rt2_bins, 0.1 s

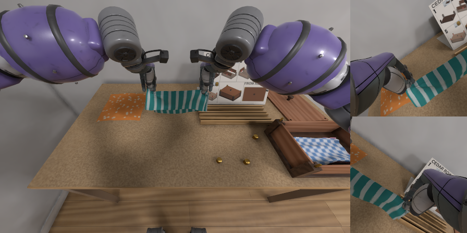R 531 -107 258, 0 0 -100, 100 1 0, 0, tips 16 36 123, 21 47 125, 4 44 124, -13 47 122. L 529 90 257, 0 0 -100, -100 -1 0, 0, tips 16 -52 119, 24 -54 125, 3 -52 125, -13 -48 122. Base. Head 0 49. Camera 160 0 522, 66 0 -75, 0 -100 0

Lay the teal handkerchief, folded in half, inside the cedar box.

0 128 128 128 128 128 128 255 128 128 128 128 128 128 128 128 128 128 128 128 128 128 128 128 128 128 255 128 128 128 128 128 128 128 128 128 128 128 128 126 121 128 128 128
